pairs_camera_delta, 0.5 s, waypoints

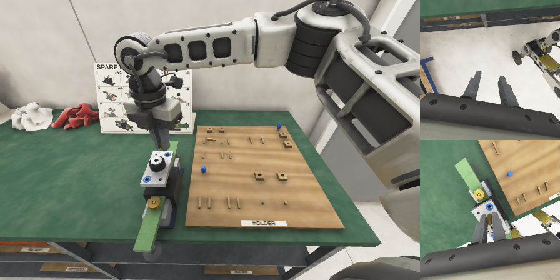R -122 10 416, 0 76 64, 95 19 -23, 11. L -495 214 182, 0 77 64, 95 20 -24, 36. Base. Head -20 40. Camera 1259, 0 -76 -65

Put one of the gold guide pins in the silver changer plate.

R: position x=-29 y=+6 z=+9 rotation rx=+0.0 ry=-1.5 rz=-0.6 grip=-11 | L: position x=+0 y=+0 z=+0 rotation rx=+0.0 ry=+0.0 rz=+0.0 | base forward=+0 left=+0 turn_left=+0.0
